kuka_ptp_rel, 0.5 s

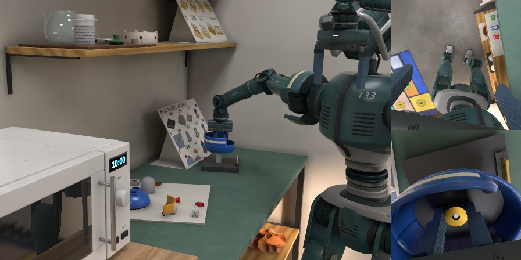R joints 78 119 -123 46 -52 65 50, -63 -786 101, 1 0 -100, -72 70 -1, 27. L joints 153 30 -111 97 -36 99 -119, 333 118 508, 0 0 -100, 0 -100 0, 110. Torso joints 491. Base. Camera 1262 796 619, -59 -78 -21, -80 60 2

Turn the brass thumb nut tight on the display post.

R: PTP_REL {A1 -7.31, A2 -2.32, A3 -3.10, A4 0.22, A5 10.81, A6 -3.02, A7 59.64}
R: GRIP(0.4)
